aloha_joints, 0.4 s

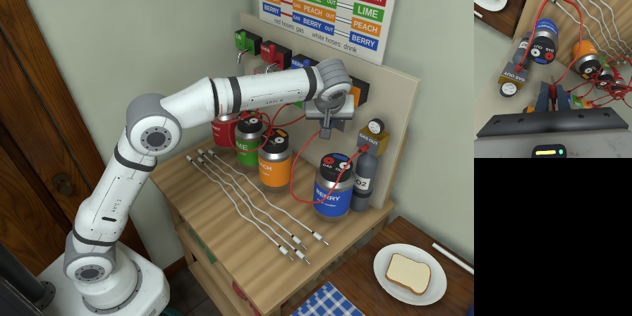R joints 40 31 64 27 70 -70, 637 -354 395, 47 16 -87, -39 92 -5, 14. Torso joints 491. Base. Camera -83 -614 966, 57 47 -67, 56 -82 -9
[0.691, 0.542, 1.118, 0.466, 1.223, -1.213, 0.13, 0.491, 0.000, 0.000, 0.000]

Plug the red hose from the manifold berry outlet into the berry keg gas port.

[0.695, 0.620, 1.210, 0.604, 1.066, -1.276, 0.00, 0.491, 0.000, 0.000, 0.000]
